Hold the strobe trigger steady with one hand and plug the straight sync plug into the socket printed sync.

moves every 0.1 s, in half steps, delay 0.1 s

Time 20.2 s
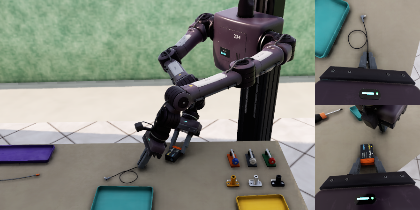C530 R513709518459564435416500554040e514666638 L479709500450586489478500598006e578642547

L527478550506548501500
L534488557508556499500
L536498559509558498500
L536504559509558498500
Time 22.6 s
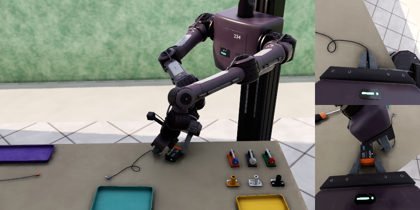C530 R513709518459564435416500554040e513666638 L493709520461585536554489584006e580638546

L519500497
L523500496498500500500
L521498496
L519498497
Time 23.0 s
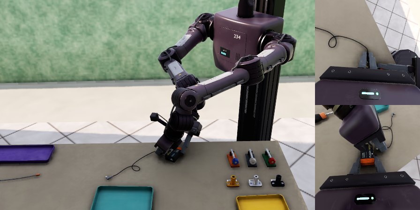C530 R513709518459564435416500554040e513666638 L497709518461585535553490584006e583638543

L514498499
R499498504 L514498499
R495498505 L516498499499500496500
R493498507 L516498499
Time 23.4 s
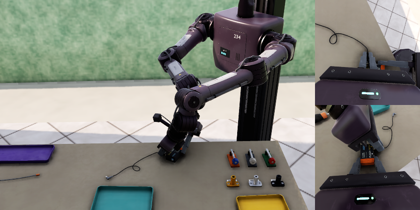C530 R514709518460564435415500553040e513666639 L499709516462585535554490584006e585638541

R488498508 L516500499497498495500
R486498510 L517500497
hold
hold
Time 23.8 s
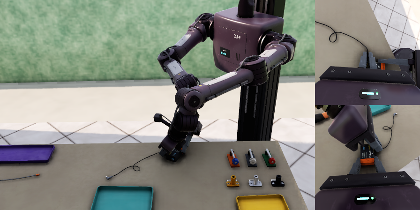C530 R514709519461564434414501552040e513666639 L500709516462586534553490584006e586638540

R489500506 L508500503500500498500
R491500504 L503500507500500500500
R493500503 L499498508500498502500
R500498502500504500500 L498498510502498502500
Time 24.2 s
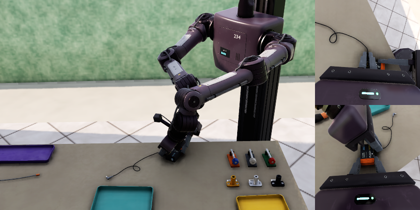C530 R513709519459564435415500553040e513666639 L499709516461586534553490584006e586638540

L500498510
hold
hold
hold
R502498500500498500515 L502498509500500502511
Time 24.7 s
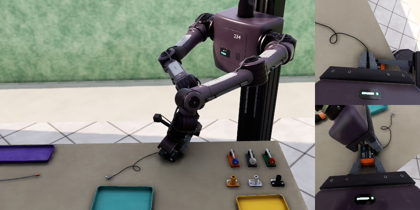C530 R513709519458564436416500555040e514666638 L499709516461585535553490584006e586638541

hold
L502498509502500500500
R502498502
hold
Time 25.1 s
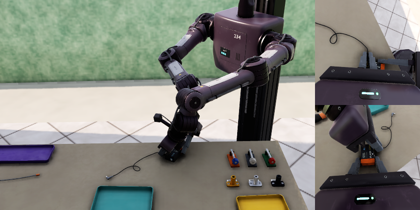C530 R513709518459565436416500554055e514666638 L499709517460585535553490584016e586638540

hold
R505492507 L503490505
R510482514 L503478505
R516462525e490496508 L504468509500496500500
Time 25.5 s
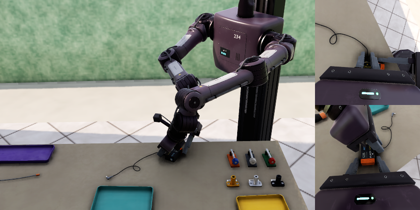C530 R513709519459565436416500554055e513666639 L498708517460585535553490584017e586638541

R521436539e490496508 L508460510498486500500
R518430548 L513464508498474500540
R504446558 L517480509498460502540
R485464568 L517492509498450502540e583526458
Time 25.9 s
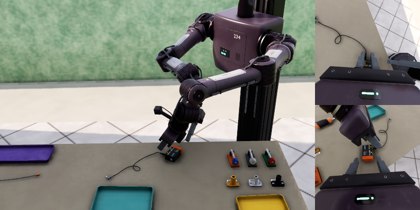C530 R517696528459564435416500554055e510668643 L500700517456585528540491591017e600638532

R468482586 L517494507498446502540e570522472
R456494598 L515494509496444501529e555518480
R451500603e465522581 L519496510496440501500
R454500595e466506585 L521496508496440501500e525510495
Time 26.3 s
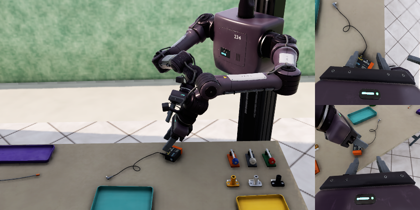C530 R511693544459564435416500554055e505673653 L503700518448585508504493600062e612641528

R467498577 L521496506496442501500
R478504553 L525502507498442500500
R487498524 L524498504498440500500
L525498507496440497500
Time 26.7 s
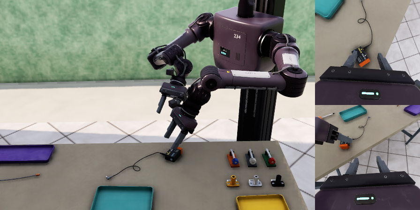C530 R503693560459564435416500554055e499675668 L508699519450585482460496591063e617643527

L525498509496442497500e455482512
L524496511496446497500e450466515
L521496508498456498500e452462516
L515498505498468498500e463472515
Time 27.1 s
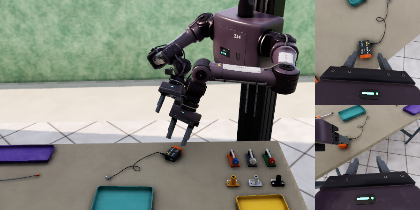C530 R502693561459565436416500554055e499675669 L514699521466584459422499563063e607637529

hold
L504498503500496500500
hold
L502498502
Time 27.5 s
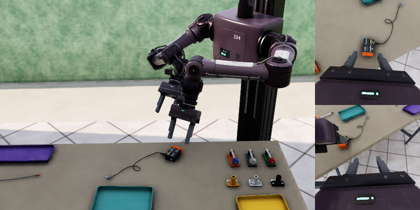C530 R502693561459565436416500554055e499676668 L515699521471584455416500554063e605635530

hold
hold
L500500502
L498500500
hold
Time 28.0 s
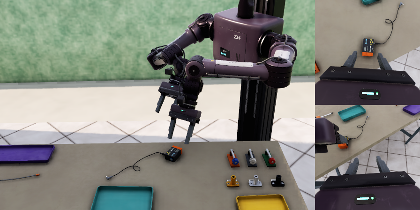C530 R502693561459565436416500554055e499676668 L515699521471584455416500554063e604635530

hold
hold
L498510500e491496502
L496524497500502498500e495494503
L496532497e493500503
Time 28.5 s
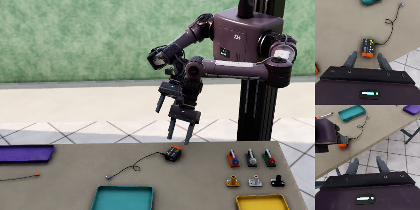C530 R502693561459565436416500554055e499675669 L514700521471585455416500554063e604635531

L496536497500502500500
L496530499
L498520500
L500508500
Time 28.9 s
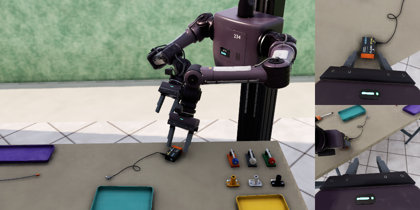C530 R502693561459565436416500554055e499675669 L513709520471585456416500555063e603637531

hold
hold
L502498502500500500465
R502498502
hold
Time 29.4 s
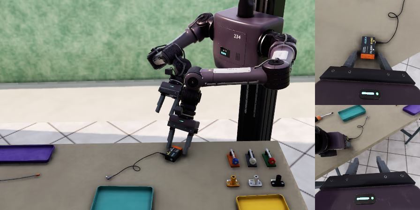C530 R502693561459565436416500554055e499675669 L513709519471585456417500555063e603637531

hold
hold
hold
hold
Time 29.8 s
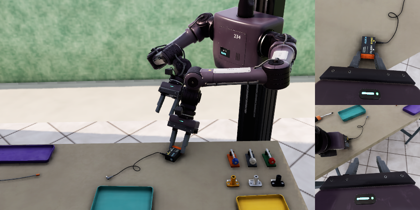C530 R502693561459565436416500554055e499675669 L513709519471585456417500555040e603637531

hold
L501494494500506500500
L504488480500516502500
L510486459500530502500
L513490439500544500500
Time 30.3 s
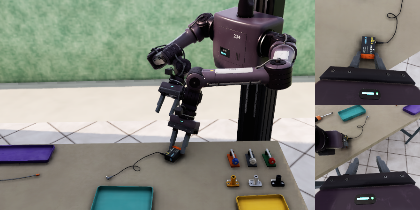C530 R502693561459565436416500554055e499675669 L513709517469585457420500560040e606637529

L513494427500552500500
L514496423500556502500
L512496425500556502500e536496494
L510496425500554500500
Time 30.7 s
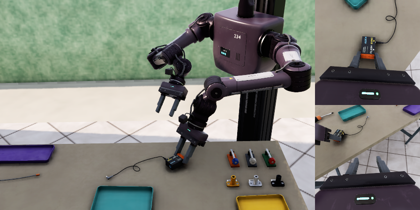C530 R502693561459565436416500554055e499675669 L516708502455585472447500585039e621638526

L510496425498554500500
L509500427498554500500
L508504432500550500500
L506504444500542502500
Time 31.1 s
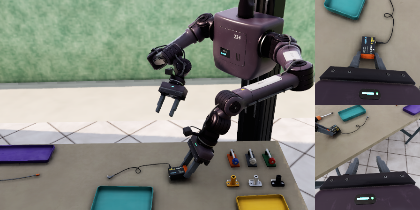C530 R502693561459565436416500554055e499675669 L519708482448585496492500600039e616637527

L504502466498526502500e438500519
L503502484498512500500e457498512
L503498496498504500500e476500508
L504498503e487508504
